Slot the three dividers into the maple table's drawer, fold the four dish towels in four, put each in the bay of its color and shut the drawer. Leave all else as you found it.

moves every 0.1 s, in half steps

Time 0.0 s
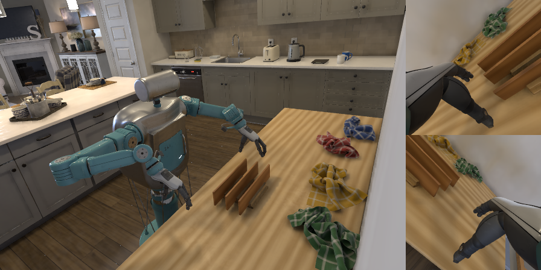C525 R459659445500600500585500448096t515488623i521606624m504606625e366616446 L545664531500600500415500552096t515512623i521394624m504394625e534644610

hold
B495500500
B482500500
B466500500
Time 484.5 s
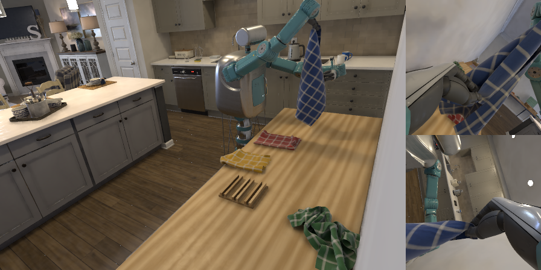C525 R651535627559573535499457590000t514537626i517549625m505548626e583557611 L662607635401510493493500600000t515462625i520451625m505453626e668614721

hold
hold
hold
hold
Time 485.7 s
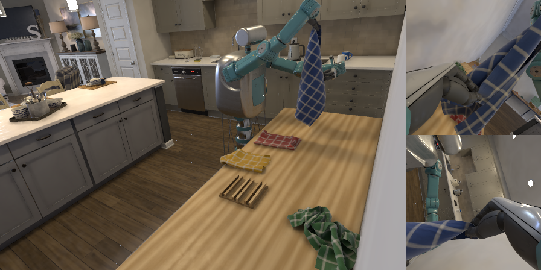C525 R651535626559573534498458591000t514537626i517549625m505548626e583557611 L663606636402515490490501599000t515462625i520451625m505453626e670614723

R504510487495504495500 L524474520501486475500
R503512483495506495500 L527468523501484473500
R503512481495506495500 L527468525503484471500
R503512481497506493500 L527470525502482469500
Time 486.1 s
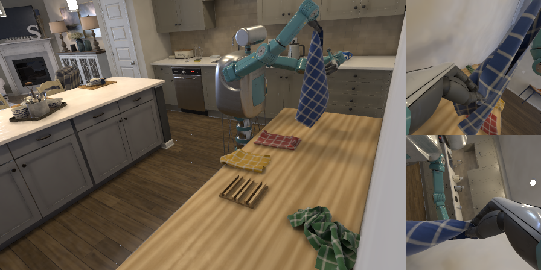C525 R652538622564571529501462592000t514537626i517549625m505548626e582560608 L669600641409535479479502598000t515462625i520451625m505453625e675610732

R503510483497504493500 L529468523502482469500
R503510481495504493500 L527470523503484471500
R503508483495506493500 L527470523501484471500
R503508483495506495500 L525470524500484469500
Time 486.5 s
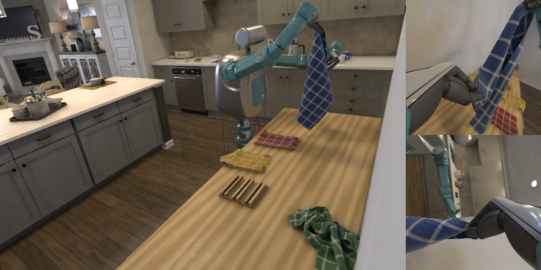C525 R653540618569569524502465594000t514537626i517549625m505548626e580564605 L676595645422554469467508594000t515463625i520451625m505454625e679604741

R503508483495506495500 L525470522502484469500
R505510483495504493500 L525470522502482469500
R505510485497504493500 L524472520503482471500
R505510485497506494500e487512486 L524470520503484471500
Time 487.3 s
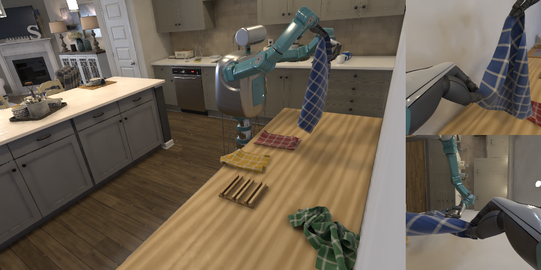C525 R656544611576563513507471595000t513537626i517549625m505548626e577569599 L687583653464582455451525584000t515463625i520452625m505454625e682591754

R508514488497504493500 L519468515502484469500
R508514488497506494500 L519466515503484471500
R508516490495506495500 L517466513503482471500
R511518492495506493500 L517468513502482469500
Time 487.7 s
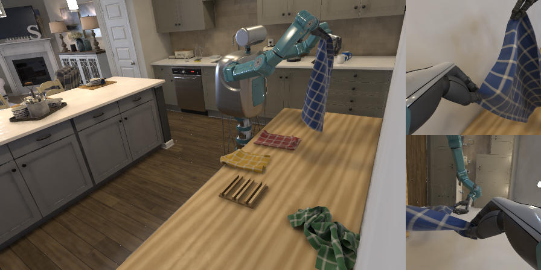C525 R658547609579560508510474596000t513537626i517549625m505548626e575573598 L692576656488588454448534578000t515463625i520452625m505454625e681584758

R511518492495504493500 L517466513502484469500
R511518492495504493500 L516466511502484469500
R511518494497506493500 L516466509502482469500
R511518496497506494500 L514466508502482469500
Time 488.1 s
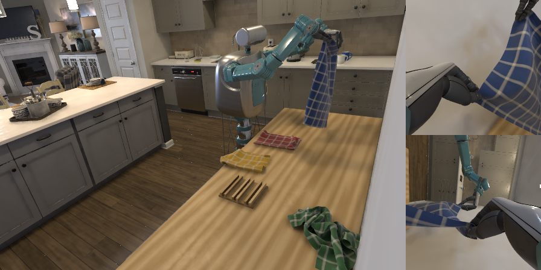C525 R660551607582556504512476596000t513537626i517549625m505548626e574578596 L697570658511588455447544573000t515463625i520452625m505454625e681578759

R513518495495506495500 L514466508502484469500
R513518495495504493500 L514468508503484471500
R514520497495504493500 L513468506503484471500
R514520497497506493500 L513466504500484469500
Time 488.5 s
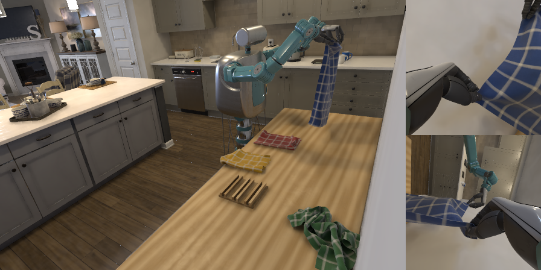C525 R663555606585552498515480597000t513537626i517549625m505548626e574582594 L701562660539583459450556566000t515463625i520452625m505454625e680574758

R512518498497506494500 L513470504501484471500
R510512498497504496500 L509478504502488479500
R506508499498502498500 L507486503502492487500
R504504499
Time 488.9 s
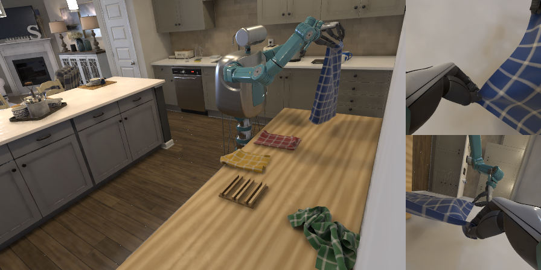C525 R665557606586550495517481597000t513537626i517549625m505548626e573585594 L703557660553577463453562563000t515463625i520452625m505454625e679571757

L500498500
R500500500
hold
hold
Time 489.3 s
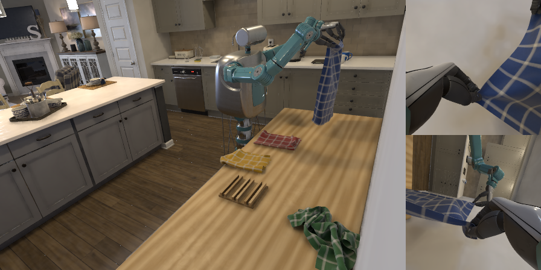C525 R665557606586550495517481597000t513537626i517549625m505548626e573585594 L703557660553577463453562563000t515463625i520452625m505454625e679571756

hold
hold
hold
hold
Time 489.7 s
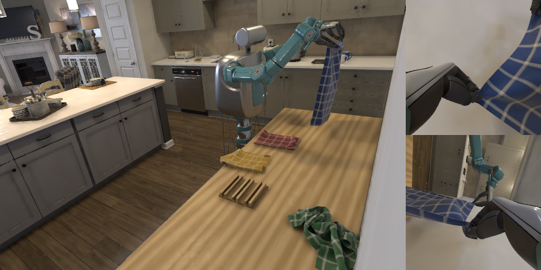C525 R665557606586550495517481597000t513537626i517549625m505548626e573585594 L703557660553577463453562563000t515463625i520452625m505454625e679571756

hold
hold
hold
hold
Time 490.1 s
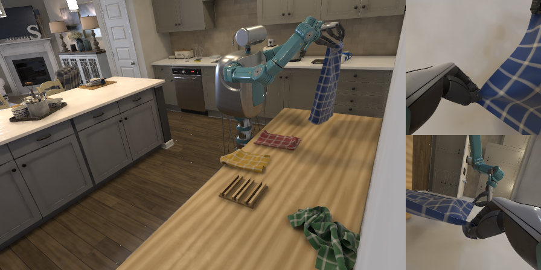C525 R665557606586550495517481597000t513537626i517549625m505548626e573585594 L703557660553577463453562563000t515463625i520452625m505454625e679571756

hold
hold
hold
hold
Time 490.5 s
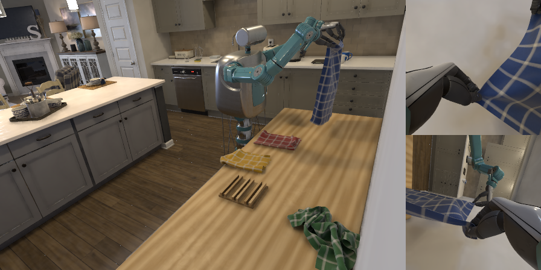C525 R665557606586550495517481597000t513537626i517549625m505548626e573585594 L703557660553577463453562563000t515463625i520452625m505454625e679571756

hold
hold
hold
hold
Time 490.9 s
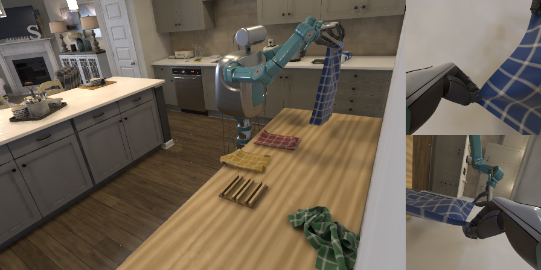C525 R665557606586550495517481597000t513537626i517549625m505548626e573585594 L703557660553577463453562563000t515463625i520452625m505454625e679571756

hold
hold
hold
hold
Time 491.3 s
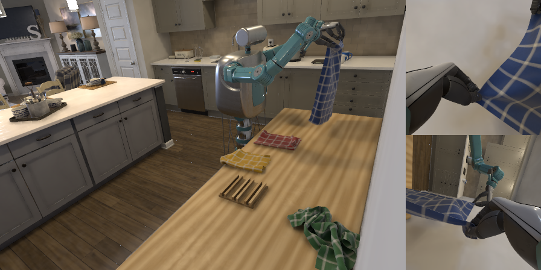C525 R665557606586550495517481597000t513537626i517549625m505548626e573585594 L703557660553577463453562563000t515463625i520452625m505454625e679571756

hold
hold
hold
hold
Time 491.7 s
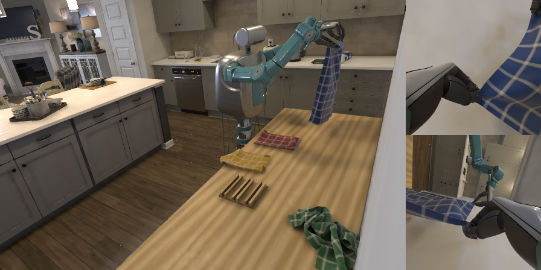C525 R665557606586550495517481597000t513537626i517549625m505548626e573585594 L703557660553577463453562563000t515463625i520452625m505454625e679571756

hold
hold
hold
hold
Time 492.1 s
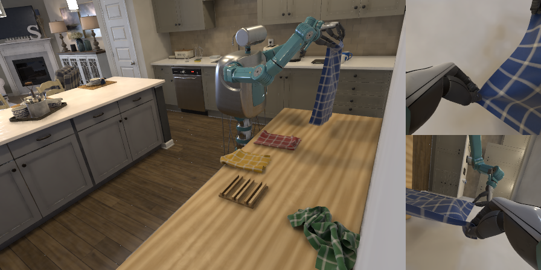C525 R665557606586550495517481597000t513537626i517549625m505548626e573585594 L703557660553577463453562563000t515463625i520452625m505454625e679571756

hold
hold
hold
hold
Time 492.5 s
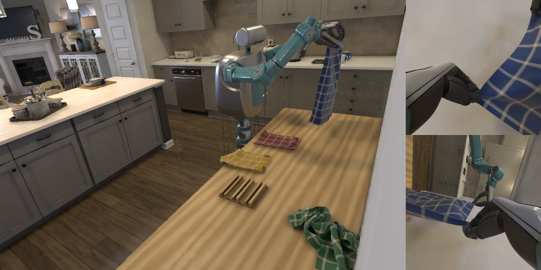C525 R665557606586550495517481597000t513537626i517549625m505548626e573585594 L703557660553577463453562563000t515463625i520452625m505454625e679571756

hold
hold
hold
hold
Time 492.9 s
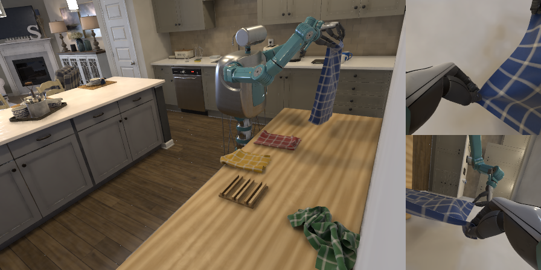C525 R665557606586550495517481597000t513537626i517549625m505548626e573585594 L703557660553577463453562563000t515463625i520452625m505454625e679571756

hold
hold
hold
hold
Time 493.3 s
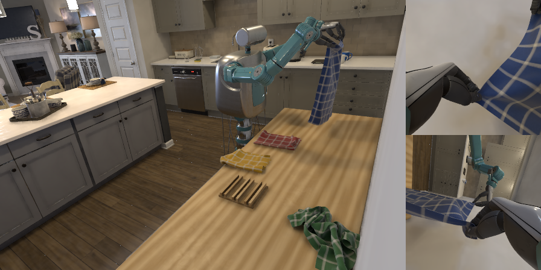C525 R665557606586550495517481597000t513537626i517549625m505548626e573585594 L703557660553577463453562563000t515463625i520452625m505454625e679571756

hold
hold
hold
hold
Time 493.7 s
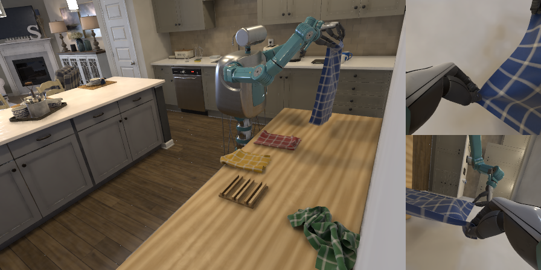C525 R665557606586550495517481597000t513537626i517549625m505548626e573585594 L703557660553577463453562563000t515463625i520452625m505454625e679571756

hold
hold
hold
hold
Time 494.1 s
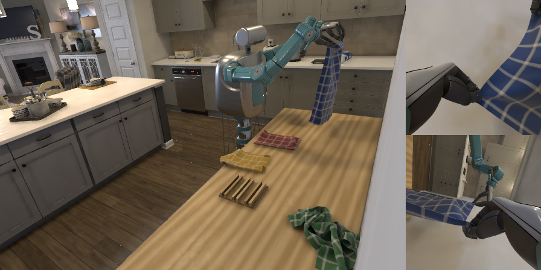C525 R665557606586550495517481597000t513537626i517549625m505548626e573585594 L703557660553577463453562563000t515463625i520452625m505454625e679571756

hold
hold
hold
R500502500502498498500 L500502500
R500504498503494493500 L502502500
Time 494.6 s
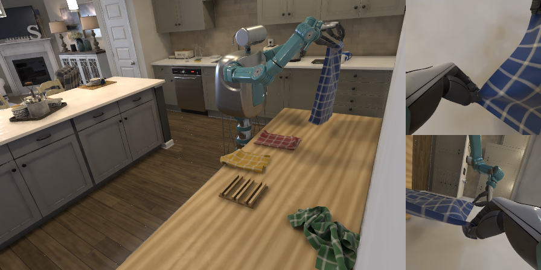C525 R665558606587550496516480597000t513537626i517549625m505548626e573585594 L703557660553577463453562563000t515463625i520452625m505454625e679571756

R499506494504488491500e498512498 L502506502
R499508492506484489500 L502508502
R499510494508480486500 L502508502
R499512494510480486500 L502508502
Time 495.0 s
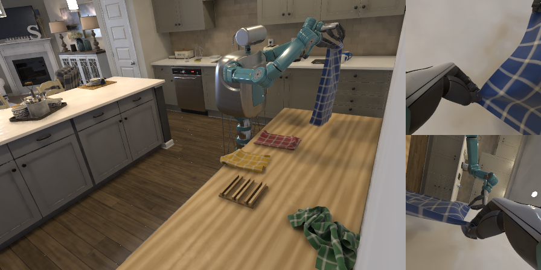C525 R665559605590542508503475597000t513537626i517549625m505548626e574589594 L704559661553577463453562563000t515463625i520452625m505454625e679572757

R501512494510480486500 L504508501
R501512494509480484500 L504508501
R501510494509478484500 L502508502
R501512494510478486500 L502510502
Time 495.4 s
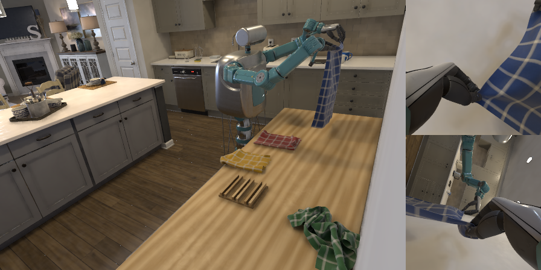C525 R665561604592530524485469594000t514537626i517549625m505548626e577592596 L704561661553577463453562563000t515463625i520452625m505454625e680573758

R501512494510480486500 L504510501
R501512494510480486500 L504508501
R501510494508480486500 L502506502
R501508494508482486500 L502506502
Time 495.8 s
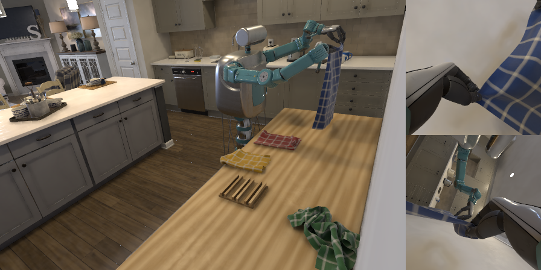C525 R665563603590518540468466588000t514537626i517549625m505548626e582591599 L705562661553577463453562563000t515463625i520452625m505454625e680574758

R502508498506488491500 L502506502
R500504500503492495500
R500502498 L500502500
hold
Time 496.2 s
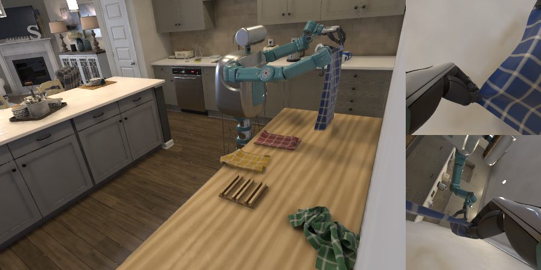C525 R665564603588513546460465585000t514537626i517549625m505548626e585587602 L706563661553577463453562563000t515463625i520452625m505454625e680575759

R500500500500500500500
hold
hold
hold
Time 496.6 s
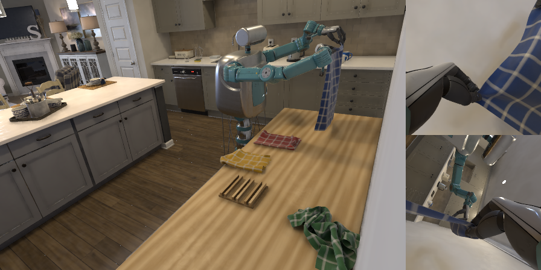C525 R665564603588512546460465585000t514537626i517549625m505548626e585587602 L706563661553577463453562563000t515463625i520452625m505454625e680575759

hold
hold
hold
hold
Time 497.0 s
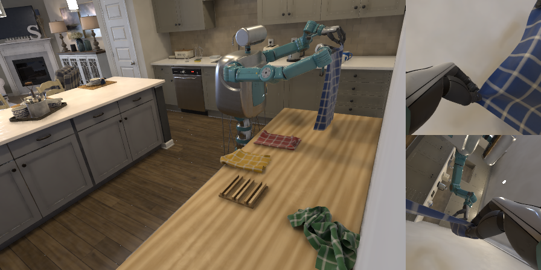C525 R665564603588513546460465585000t514537626i517549625m505548626e585587602 L706563661553577463453562563000t515463625i520452625m505454625e680575759

hold
hold
R494508503500498500500 L494508503
R489520504502496500500 L489518508e501504514
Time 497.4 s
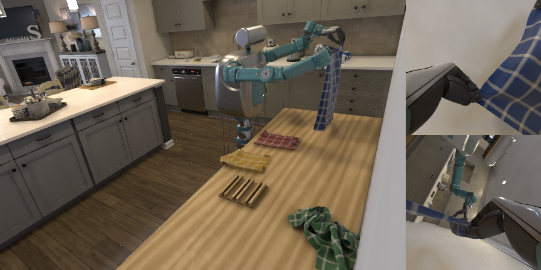C525 R664565603587513547459465584000t514537626i517549625m505548626e585588602 L705564662553577463453562563000t515463625i520452625m505454625e680575759

R479536508502492500500 L485534515503500504500e500506522
R472546513502490498500 L478546523505500505500
R465554519504488497500 L468552526508502509500
R460554524504488497500e465576488 L464552527510504510500
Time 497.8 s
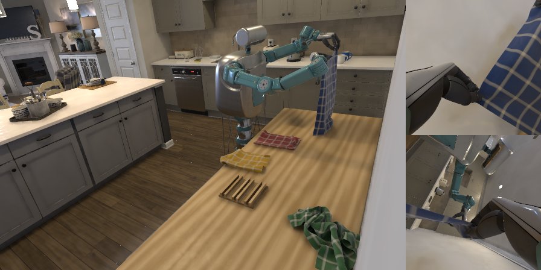C525 R658575607584510553453464581000t514537626i517549625m505548626e581602599 L699574667549580466451557566000t515463625i520452625m505454625e680578764

R458554526502490498500 L461552528510504510500
R456554527502490500500 L461552530510504512500
R456552527504490499500 L461550530513506514500
R457550529502490500500 L459548530515508513500
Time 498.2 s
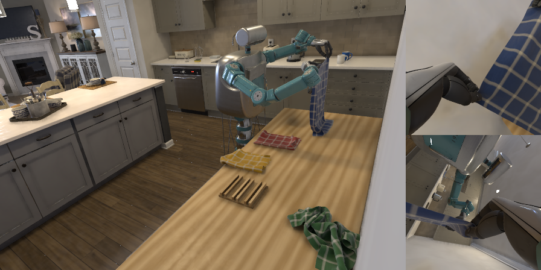C525 R649586613580509559448463577000t514537626i517549625m505548626e573617598 L690586673540587471450547572000t515463625i520452625m505454625e680581770

R455548531502492500500 L455546531515508513500
R451546530502492500500 L453544531515508515500
R451544532502494502500e450550505 L453542531517510515500
R451542532502494502500e446546506 L455540531517510517500
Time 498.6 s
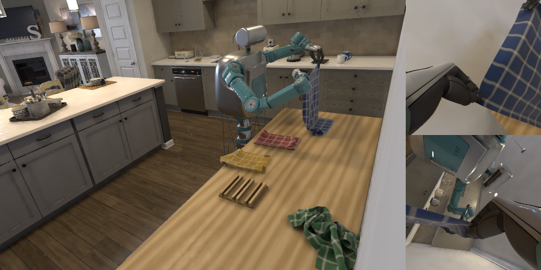C525 R638596620578508562445462574000t514537626i517549625m505548626e563629599 L680595680530593479451533580000t515462625i520452625m505454625e679582774

R449540534502496502500e445544509 L453538533516512517500
R448540534503496504500e441542511 L451538534516512517500
R448538534505498505500e437538512 L449536534516512517500
R448536534505500505500 L449536534516512517500
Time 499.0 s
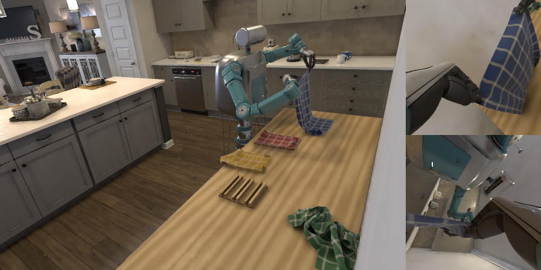C525 R627604628577509563445458572000t514537626i517549625m505548626e550638601 L669603688516598488455518587000t515462625i520452625m505454625e679583779

R446536535503500506500 L449536534516512517500
R446536535503500507500 L449536534515512515500
R449534534504502509500 L453534533513512516500
R453530531504504509500 L457530531511512514500e492500522
